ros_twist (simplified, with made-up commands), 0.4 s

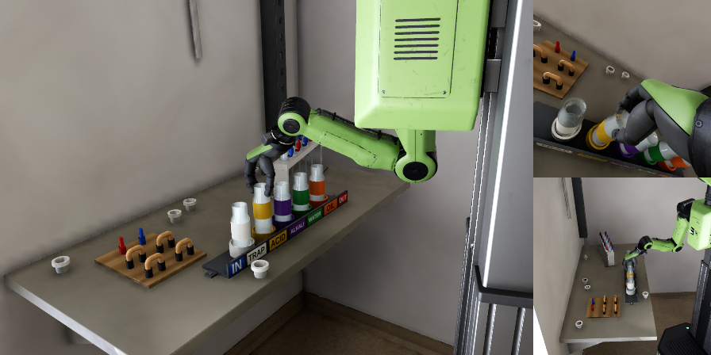R 402 -278 928, 1 1 -100, 87 -50 0, 28, tips 15 25 124, 25 68 125, 6 69 125, -11 43 56. Base. Camera 29 759 1344, 31 -89 -33, -95 -31 -4

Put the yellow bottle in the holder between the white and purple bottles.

twist: {linear: {x: -0.001, y: -0.002, z: -0.054}, angular: {x: 0.00, y: 0.00, z: 0.08}}
gripper: {position: 0.014}
thumb: {thumb_x: 0.000, thumb_y: 0.004, thumb_z: -0.001}
index: {index_x: 0.000, index_y: 0.000, index_z: 0.000}
middle: {middle_x: 0.000, middle_y: 0.000, middle_z: 0.000}
ring: {ring_x: 0.000, ring_y: 0.000, ring_z: 0.000}
cmd_vel: {linear: {x: 0.000, y: 0.000}, angular: {z: 0.000}}
